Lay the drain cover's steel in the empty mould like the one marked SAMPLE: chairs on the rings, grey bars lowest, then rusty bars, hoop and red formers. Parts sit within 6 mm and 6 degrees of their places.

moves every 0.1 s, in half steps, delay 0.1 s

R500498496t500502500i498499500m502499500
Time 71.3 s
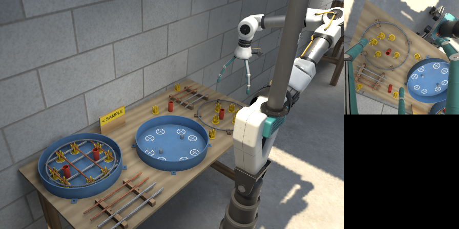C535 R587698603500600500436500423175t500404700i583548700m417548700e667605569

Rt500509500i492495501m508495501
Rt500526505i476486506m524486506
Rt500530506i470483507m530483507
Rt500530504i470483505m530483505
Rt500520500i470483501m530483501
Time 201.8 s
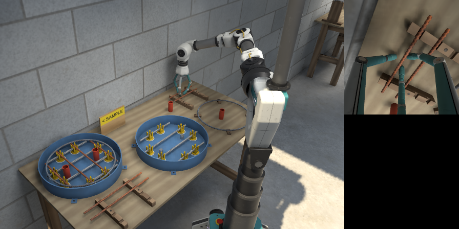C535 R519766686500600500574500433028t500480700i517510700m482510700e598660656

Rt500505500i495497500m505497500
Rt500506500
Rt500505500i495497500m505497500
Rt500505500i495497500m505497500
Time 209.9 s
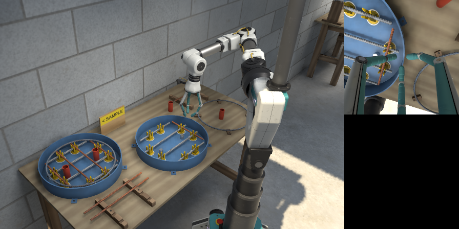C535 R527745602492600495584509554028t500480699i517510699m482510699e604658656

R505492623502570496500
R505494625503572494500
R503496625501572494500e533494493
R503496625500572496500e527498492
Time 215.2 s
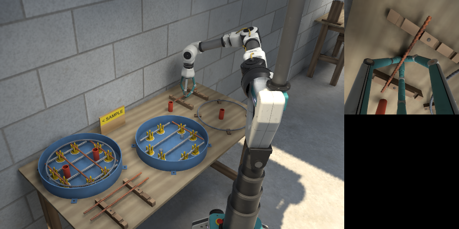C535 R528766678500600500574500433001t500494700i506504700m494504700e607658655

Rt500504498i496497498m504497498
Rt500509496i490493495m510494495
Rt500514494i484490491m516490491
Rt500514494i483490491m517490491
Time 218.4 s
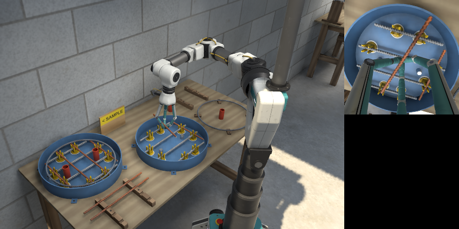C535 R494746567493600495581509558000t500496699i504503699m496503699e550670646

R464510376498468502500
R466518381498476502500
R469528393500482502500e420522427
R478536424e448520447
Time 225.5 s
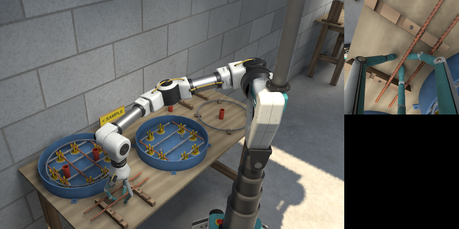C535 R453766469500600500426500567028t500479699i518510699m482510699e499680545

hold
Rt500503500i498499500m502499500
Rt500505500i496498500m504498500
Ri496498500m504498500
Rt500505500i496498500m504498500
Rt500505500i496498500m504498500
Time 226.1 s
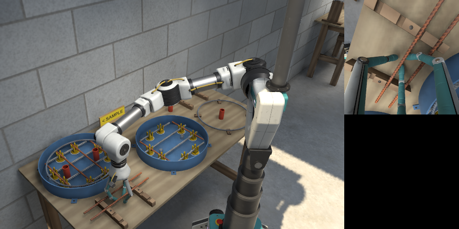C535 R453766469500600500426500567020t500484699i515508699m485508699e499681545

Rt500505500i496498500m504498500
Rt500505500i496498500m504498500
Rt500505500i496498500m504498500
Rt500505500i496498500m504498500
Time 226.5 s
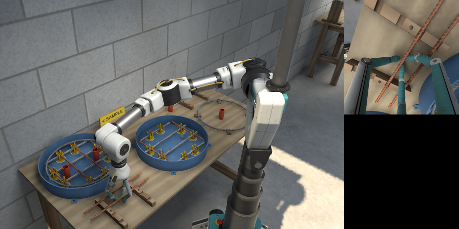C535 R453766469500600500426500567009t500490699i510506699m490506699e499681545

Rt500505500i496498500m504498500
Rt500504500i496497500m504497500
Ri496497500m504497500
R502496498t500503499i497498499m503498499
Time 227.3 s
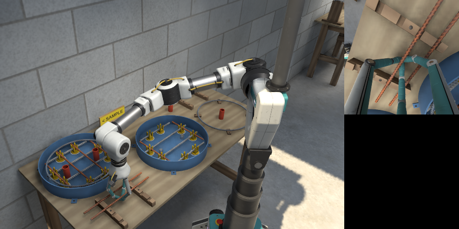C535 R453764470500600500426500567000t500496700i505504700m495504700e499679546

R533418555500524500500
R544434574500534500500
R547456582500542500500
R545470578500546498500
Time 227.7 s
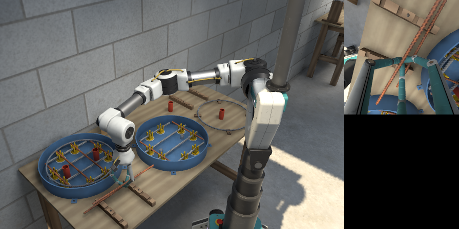C535 R459750480499600500437499578000t500497699i504504699m496504699e497672563

R546480574500548498500
R544486572500546498500
R544490572500546498500
R544492572502546498500
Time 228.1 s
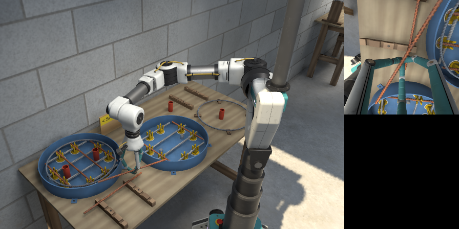C535 R465747492499600500458500591000t500497699i504504699m496504699e498672575

R544494572502546498500
R544496574502546500500
R544498574500546500500
R544498574500548498500
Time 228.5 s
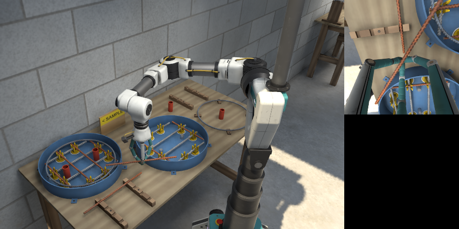C535 R473746505499600500485500599000t500497699i504504699m496504699e501672590

R544496572500548498500
R544498572500546498500
R544498572502546500500
R544500574502546500500
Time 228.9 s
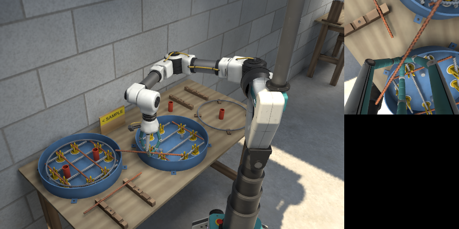C535 R480746519500600500515500599000t500497699i504504699m496504699e507673604

R544500574502546500500
R544502574500546498500
R546502576500546498500
R547506580500546498500
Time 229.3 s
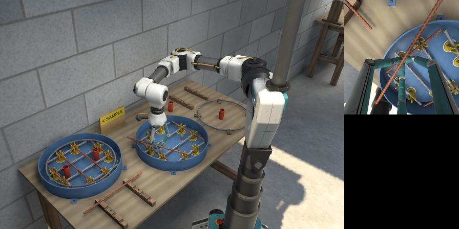C535 R488747532499600500542500591000t500497699i504504699m496504699e515673617

R551516587500540500500
R553526589500532500500
R542538570502520500500
R526542542502510498500
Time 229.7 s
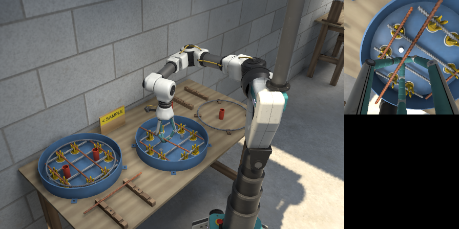C535 R497750550499600499565501576000t500497699i504504699m496504699e531675633

R511532515
hold
hold
hold
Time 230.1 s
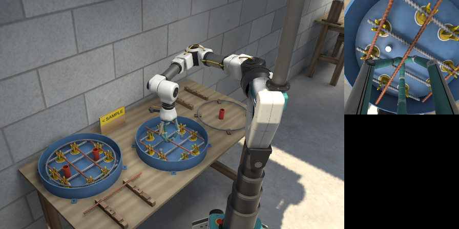C535 R499756554500600500567500575000t500497699i504504699m496504699e533676634

hold
hold
hold
R502506498500502502500
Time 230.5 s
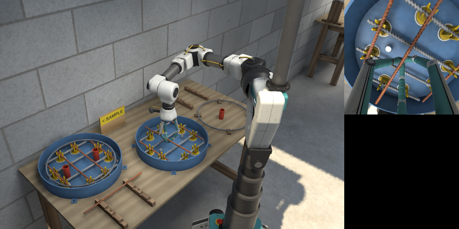C535 R499756554500600500567500575000t500497699i504504699m496504699e533676634

R500516496
R500528498500502500500
R500532496e504510502
R502530498e504506502
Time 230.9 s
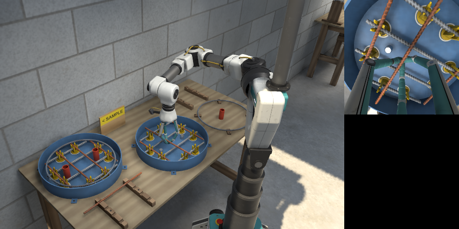C535 R499758553500600500567500574000t500497699i504504699m496504699e533678634

R502524498
hold
hold
hold
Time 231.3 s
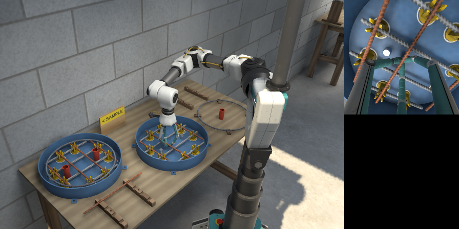C535 R499763553500600500567500574000t500497699i504504699m496504699e533679634

hold
R502500498t500511495i486491493m514491493
Rt500499498i498497497m502497497
Rt500486500i510504499m490504499
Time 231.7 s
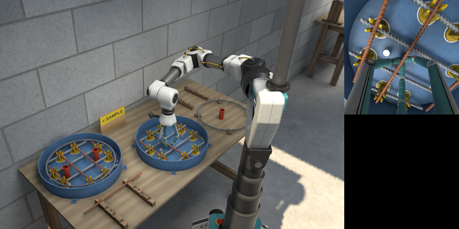C535 R499763553500600500567500574000t500497699i504504699m496504699e533679634

Rt500484501i513507500m487507500
hold
hold
hold
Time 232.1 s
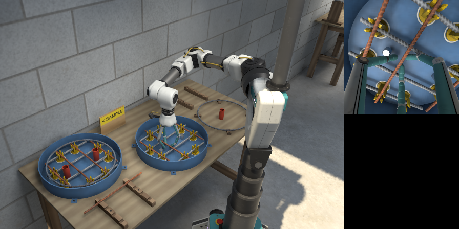C535 R499764553500600500567500574024t500481699i516509699m484509699e533679634

hold
R504494498
R508488503
R506468503
R504446500
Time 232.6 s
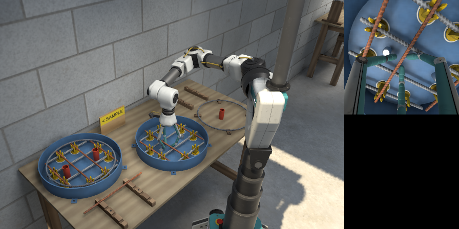C535 R499763554500600500567500574027t500480700i517510699m483510699e533679634

R486430477500494500500
R464426447500482500500
R443438419500466500500
R432454402500450500500
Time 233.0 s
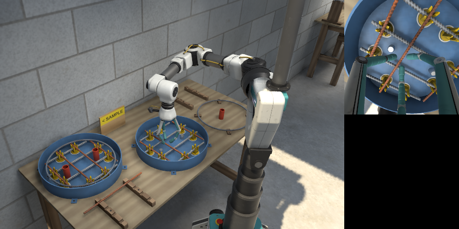C535 R497753551500600500564500576027t500480700i517510699m483510699e530675632

R429472395500438500500
R429482395500430502500
R429490397500428502500
R428494399500428502500e438488402
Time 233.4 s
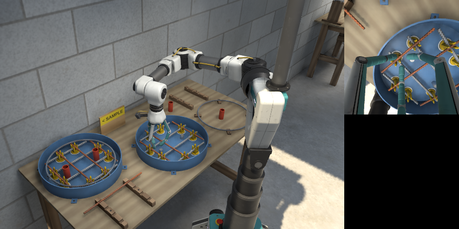C535 R484747533500600500535500594027t500480700i517510699m483510699e515674616

R427496397500430502500
R427496397500430502500
R429498397500428502500
R429498397500428502500
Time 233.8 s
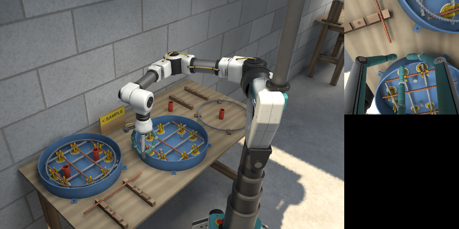C535 R470746513500600501486500599027t500480700i517510699m483510699e502671592

R429500397500428502500
R429502397498428502500
R427504397498434502500
R425508395500442502500
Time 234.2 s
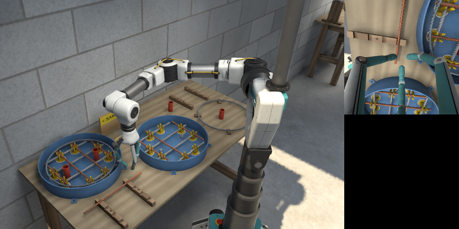C535 R458746497501600501450500587027t500480700i517510699m483510699e498671576

R434518404500456502500
R446532423500472504500
R468532453
R484520479
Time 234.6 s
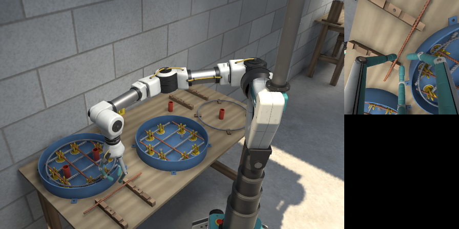C535 R446750480501600501427500568027t500480700i517510699m483510699e497671553

hold
hold
R504498500500500500500
hold
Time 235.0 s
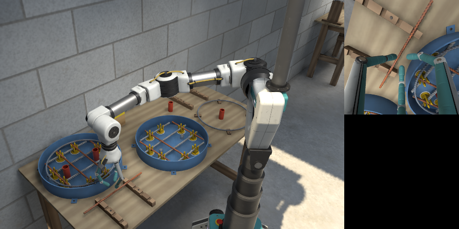C535 R444752478500600500426500567027t500480700i517510699m483510699e497672549

R502498498
R502508498
R504526496
R504546498
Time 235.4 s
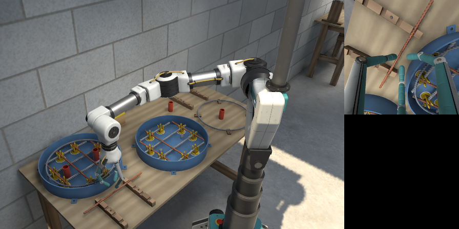C535 R444754478500600500426500567027t500480700i517510699m483510699e498673549

R504558498
R504558496
R506548495
R507530493
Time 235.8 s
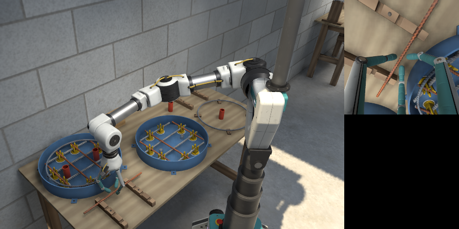C535 R444763478500600500426500567027t500480700i517510699m483510699e498677548

hold
hold
hold
Rt500503500i498499501m502499501
Rt500505500i497498501m503498501
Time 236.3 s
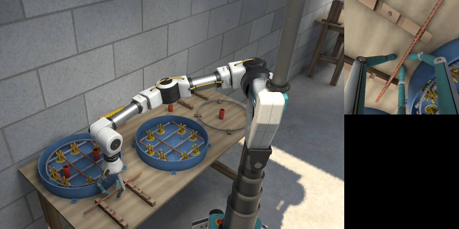C535 R445766477500600500426500567027t500480700i517510699m483510699e499679547

Rt500505500i496497500m504498500
Rt500505500i495497500m505497500
Rt500505500i495497500m505497500
Rt500505500i495497500m504497500
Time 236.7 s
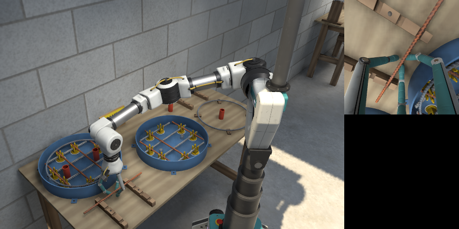C535 R445766477500600500426500567013t500488700i512507700m488507700e499679547

Rt500505500i495497500m505497500
Rt500505500i495497500m505497500
Rt500505500i495497500m505497500
Rt500505500i495497500m505497500
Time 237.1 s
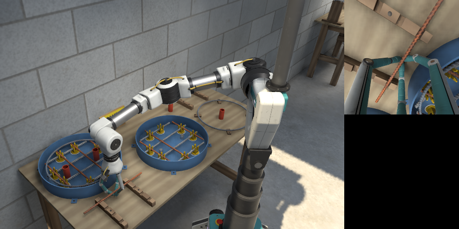C535 R445766477500600500426500567002t500493700i507504700m493504700e499679547

R504494498t500503499i496498498m504498498
R502480498t500509496i489494495m511494495
R504462502t500514494i482490492m517490492
R511436511500502500500t500516494i481488491m519488491
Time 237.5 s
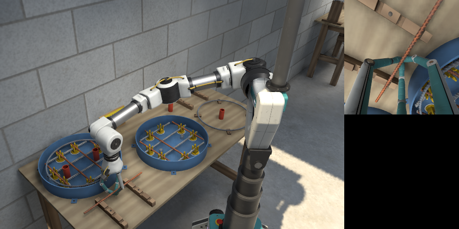C535 R445763477500600500426500567000t500496699i504503700m495503699e499678548

R524418528500508500500
R542418552500518500500
R558432573500528500500
R565454582500538498500
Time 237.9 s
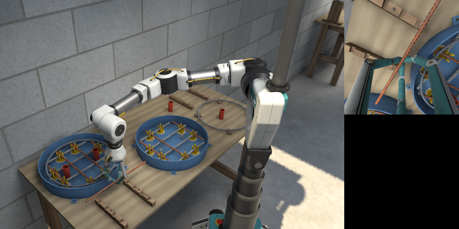C535 R449752483499600500431499572000t500496699i504503700m496503699e497673556

R565468582500542498500
R564480578500544498500
R562486576500544498500
R560492575500544498500
